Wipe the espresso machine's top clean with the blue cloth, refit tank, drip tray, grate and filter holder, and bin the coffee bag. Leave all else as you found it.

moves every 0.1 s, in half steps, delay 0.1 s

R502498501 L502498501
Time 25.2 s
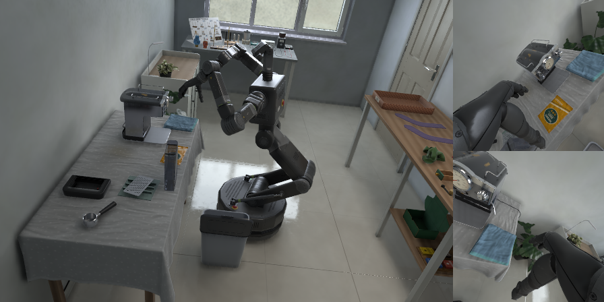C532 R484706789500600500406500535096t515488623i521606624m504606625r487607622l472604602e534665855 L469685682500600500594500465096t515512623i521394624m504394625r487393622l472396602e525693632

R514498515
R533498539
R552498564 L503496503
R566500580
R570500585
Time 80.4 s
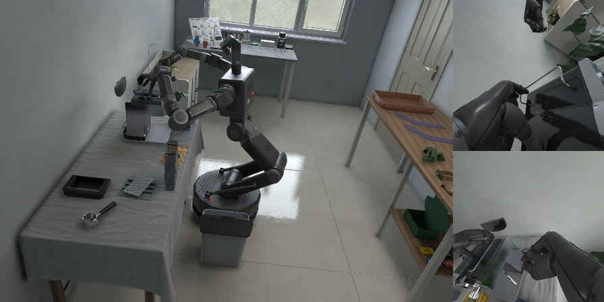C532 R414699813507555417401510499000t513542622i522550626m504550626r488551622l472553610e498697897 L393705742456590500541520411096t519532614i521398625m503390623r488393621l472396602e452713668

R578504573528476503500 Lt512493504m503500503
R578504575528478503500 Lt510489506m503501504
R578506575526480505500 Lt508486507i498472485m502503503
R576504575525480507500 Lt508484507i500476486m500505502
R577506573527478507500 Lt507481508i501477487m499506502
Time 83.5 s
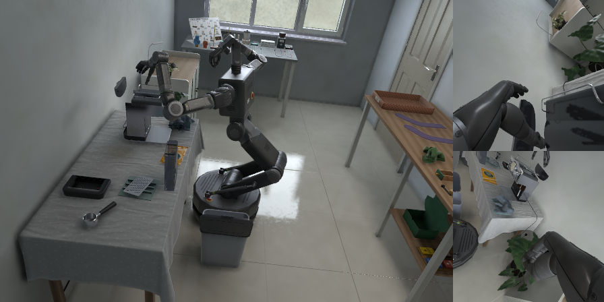C532 R495706888500600499421500439000t513542622i522550626m504550626r488551622l472553610e580695903 L392687744458591502541521411096t515512623i521394624m504394626r488393621l472396602e444705676

Li501500500m501500500r499521500l501510505
Li502500500r501556483l504540505
Li502500500m502500500r502560457l507562483
Lr502539451l506551456
Lr501510466l503522455
Lr501501485l500502475
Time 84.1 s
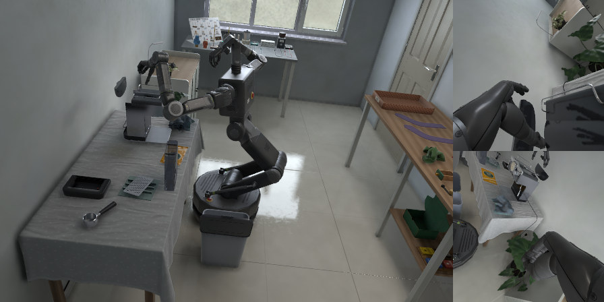C532 R495706888500600499421500439000t513542622i522550626m504550626r488551622l472553610e580695903 L392687744458591502541521411096t515512623i523394624m506394626r490460576l479462575e444705676

Ll500499495
Lr500500498l500500498
R501494498 L503494499r500500498
R501484498502500501500e505480498 L503484499e502488501
R501470496e510460495 L503470497l500500499e505474504
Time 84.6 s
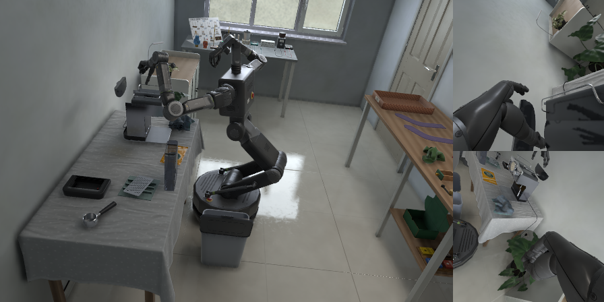C532 R495706888500600500421500439000t513542622i522550626m504550626r488551622l472553610e580694903 L392686744458591502541521411096t515512623i523394624m506394626r490460567l479461561e444704676

R503460497e511448498 L503456497e507464504
R503450499e506448500 L503450497e506458506
R500448500e502450501 L501450498e506456506
R498450499e502450501 L500452500e506456506
R498458499e504452499 L498458499500500500500e508458503
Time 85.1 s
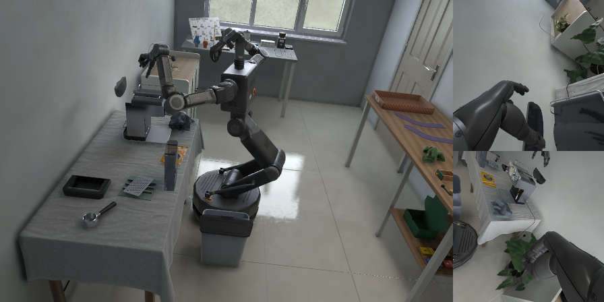C532 R496694888499600500421500439000t513542622i522550626m504550626r488551622l472553610e581680903 L393673743458591502541521411096t515512623i523394624m506394626r490460566l478461560e446692678

R501458498e504454499 L498458499e508460503
R501458498e504456499 L498460499e508460503
R500456500e504452499 L500458500e508458503
R498454499e502450501 L500456500e506456502
R498458499e502454501 L498458499e506460502
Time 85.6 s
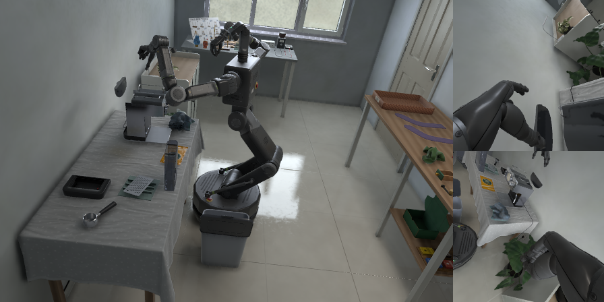C532 R496682888500600500421500439000t513542622i522550626m504550626r488551622l472553610e581667903 L393662743458591502541521411096t515512623i523394624m506394626r490460566l478461560e448680679

R498460499e502456501 L498460499e506460502
R498452499e502452501 L498456499e503456503
R499458497e503454499 L499460497e503460503
R499460497e502456501 L499462497e503462503
R498460499e503452499 L498460499e503460503
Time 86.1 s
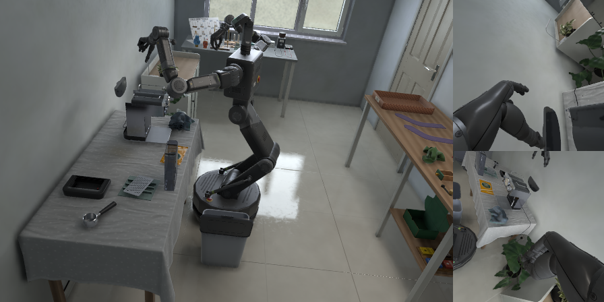C532 R496671888500600500421500439000t513542622i522550626m504550626r488551622l472553610e582655903 L392651743458591502541521411096t515512623i523394624m506394626r490460566l478461560e449669679

R498462499e507448498 L498464499e504462501
R500472500e508454496 L498474499e504472499
R501486498e506470496 L501488498
L501496498
hold
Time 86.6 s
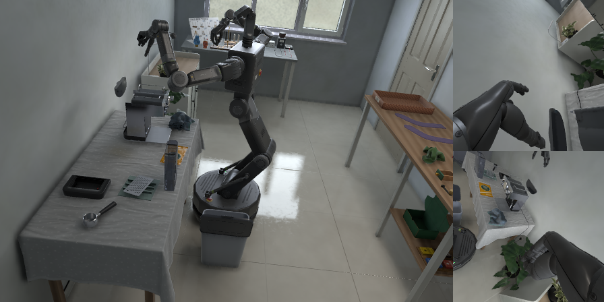C532 R495665888500600500421500439000t513542622i522550626m504550626r488551622l472553610e583646902 L392645744458591502541521411096t515512623i523394624m506394626r490460566l478461560e449664680

hold
hold
hold
Rt500501499 B499500501
B495497510
B488493526
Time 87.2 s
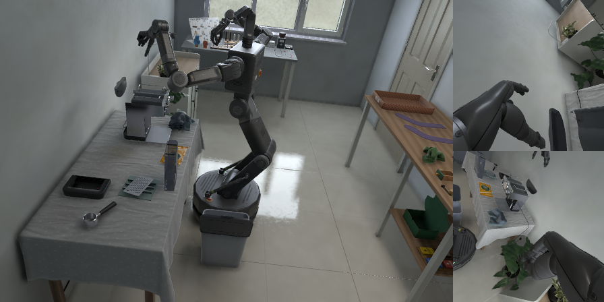C532 R495664888500600500421500439000t513542622i522550626m504550626r488551622l472553610e583646903 L392645743458591502542521412096t515512623i523394624m506394626r490460566l478461560e451664679

L505496498500500500500 B480488542
Rt501501500 B474484554
B469481563
B467479567
B468480566
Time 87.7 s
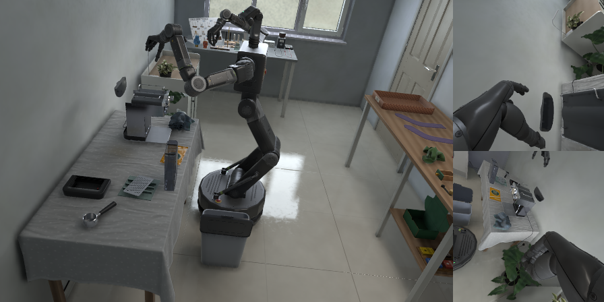C532 R489664882499600500434500425000t513542622i522550626m504550626r488551622l472553610e571646914 L415645720458591494557521421096t515512623i523394624m506394626r490460566l478461560e489663668

B473482559
B477485549
B483489536
B491495520
B500498510
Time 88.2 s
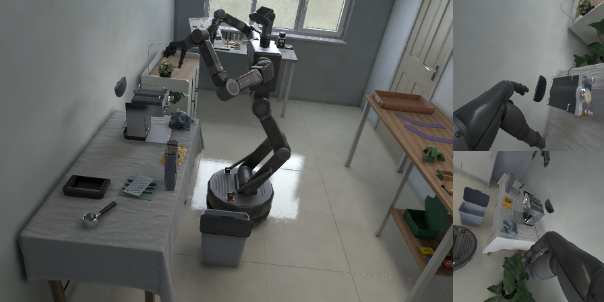C532 R484664876499600500449499414000t513542622i522550626m504550626r488551622l472553610e559646921 L442644703460590486571521433096t515512623i523394624m506394626r490460566l478461560e519664665

B509498515
L493502496 B518495531
B526493547
B532491557
B536490564
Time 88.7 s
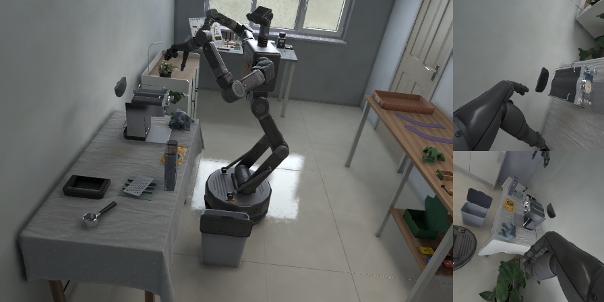C532 R466664867499600500459500409000t513542622i522550626m504550626r488551622l472553610e530646921 L443645691462591482578521441096t515512623i523394624m506394626r490460566l478461560e524664661

Ri500499500 B537490568
B535491566
B531492558
B525494546
B518495532
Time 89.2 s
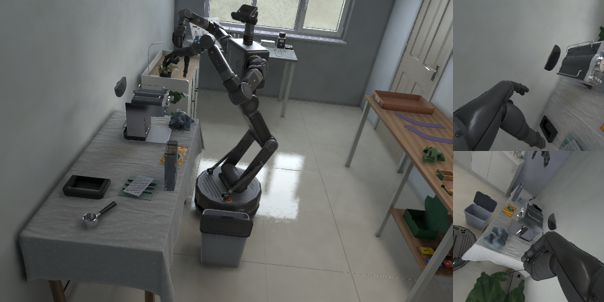C532 R429665843500600500482500402000t513542622i522550626m504550626r488551622l472553610e482646911 L448645666468591473590521462096t515512623i523394624m506394626r490460566l478461560e535664657

Rt501501500 B509497516
hold
hold
hold
Rt501502500
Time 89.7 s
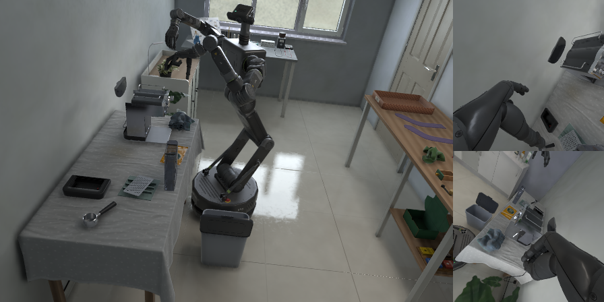C532 R424664838499600500486500401000t513542622i522550626m504550626r488551622l472553610e477646910 L451644662468591472591521465096t515512623i523394624m506394626r490460566l478461560e536663656

hold
Ri499498499
hold
hold
hold
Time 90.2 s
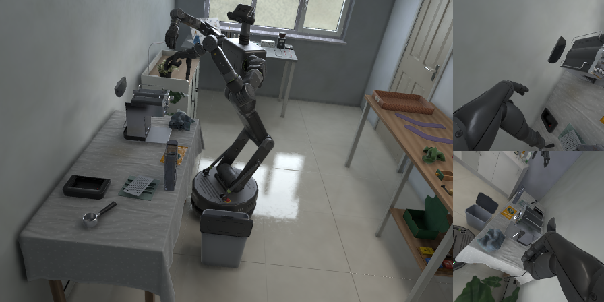C532 R423664838500600500486500401000t513543622i522551626m504550626r488551622l472553610e476646909 L450645662469591472591521465096t515512623i523394624m506394626r490460566l478461560e536663656

Rt501501500
hold
hold
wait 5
L500516487502488501500
L500532477504476499500
